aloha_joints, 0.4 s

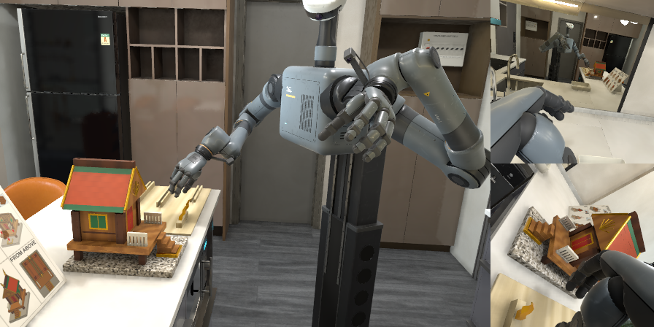R joints -3 66 -42 134 -3 -44 30, 459 -183 1048, 39 -19 -90, 72 68 17, 44, tips 16 16 124, 26 77 125, 6 77 125, -13 40 67. L joints -43 40 81 144 -121 78 -97, 330 492 1362, 75 -3 -66, -15 -98 -13, 96, tips 17 13 122, 29 -106 123, 6 -107 125, -18 -107 121. Torso joints 847. Base. Camera 733 1045 1493, -37 -89 -27, -93 37 3
[-0.752, 0.704, 1.411, 2.506, -2.111, 1.356, -1.684, 1.00, 0.017, 0.013, 0.122, 0.029, -0.106, 0.123, 0.006, -0.107, 0.125, -0.018, -0.107, 0.121, -0.054, 1.145, -0.731, 2.344, -0.052, -0.768, 0.521, 0.46, 0.016, 0.016, 0.124, 0.026, 0.077, 0.125, 0.006, 0.077, 0.125, -0.013, 0.040, 0.067, 0.847, 0.000, 0.000, 0.000]

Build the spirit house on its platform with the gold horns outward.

[-0.751, 0.707, 1.414, 2.506, -2.109, 1.359, -1.683, 1.00, 0.017, 0.013, 0.122, 0.029, -0.106, 0.124, 0.006, -0.107, 0.125, -0.018, -0.107, 0.121, -0.076, 1.065, -0.778, 2.222, -0.158, -0.691, 0.539, 0.46, 0.017, 0.016, 0.124, 0.026, 0.077, 0.125, 0.006, 0.077, 0.125, -0.013, 0.040, 0.067, 0.846, 0.000, 0.000, 0.000]
